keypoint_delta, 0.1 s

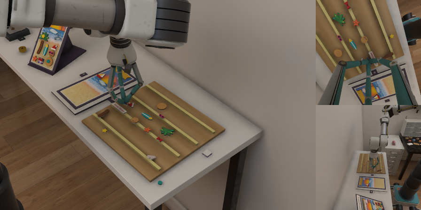R -103 875 1058, 0 100 -1, -97 0 24, 1, tips 0 -6 199, 8 5 199, -5 3 198. Base. Camera 925, 0 65 76, 100 0 0

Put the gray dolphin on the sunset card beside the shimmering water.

R453501560495501502503501498t500504498i493496497m506496498 B500500500
